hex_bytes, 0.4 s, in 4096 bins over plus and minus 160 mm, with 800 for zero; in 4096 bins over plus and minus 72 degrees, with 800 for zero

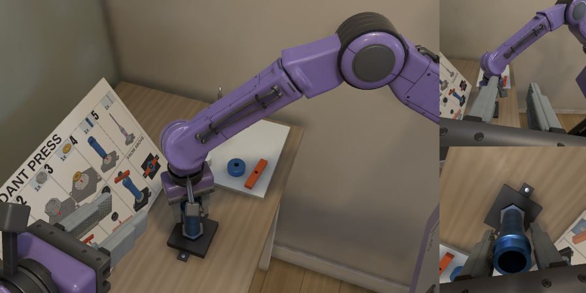R -67 764 504, 0 100 0, -94 0 -35, 50. L -121 431 277, 46 31 84, 88 0 -48, 42. Base. Camera 871, 0 74 67, 100 1 0

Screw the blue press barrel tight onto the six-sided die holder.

8078017FD80380228E7BE8008008008008008008E2800800800
